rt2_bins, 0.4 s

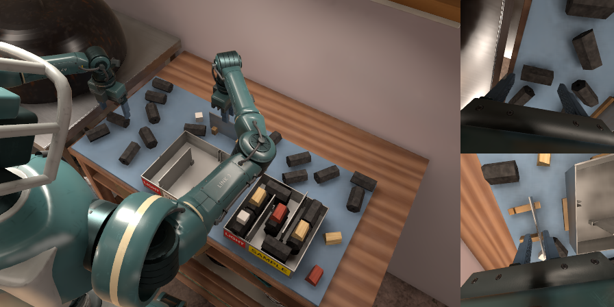R 609 -186 125, 3 -1 -100, -96 27 -3, 23. L 555 197 77, -1 0 -100, -14 -99 0, 87. Base. Camera -118 -409 944, 57 17 -80, 30 -95 1

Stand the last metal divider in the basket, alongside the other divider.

0 128 129 114 128 128 128 201 128 128 128 128 128 128 53 128 128 128
